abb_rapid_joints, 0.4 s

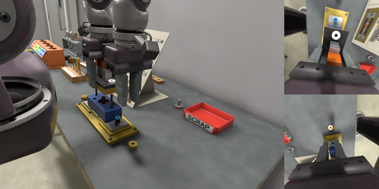R joints -14 -2 33 126 1 22 -78, 298 -130 133, 0 1 -100, -100 -1 0, 24. L joints -38 6 32 114 0 29 -51, 298 5 132, 0 1 -100, 100 2 0, 56. Torso joints 712. Base. Camera 90 -442 317, 57 71 -42, 80 -60 6
T_ROB_R: MoveAbsJ [-13.7,-2.1,32.9,126.4,0.8,22.5,-77.5], vmax, fine, tool0;
T_ROB_R: g_MoveTo 24.0;
T_ROB_L: MoveAbsJ [-37.8,6.0,32.0,113.7,-0.3,28.7,-50.9], vmax, fine, tool0;
T_ROB_L: g_MoveTo 56.0;
Set_torso [712.4];
Set_base [0.0,0.0,0.0];

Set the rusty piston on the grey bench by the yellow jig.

T_ROB_R: MoveAbsJ [-16.7,-1.6,32.8,125.7,0.7,22.6,-74.4], vmax, fine, tool0;
T_ROB_L: MoveAbsJ [-35.8,4.6,32.3,115.2,-0.3,28.2,-52.9], vmax, fine, tool0;
T_ROB_L: g_MoveTo 45.9;
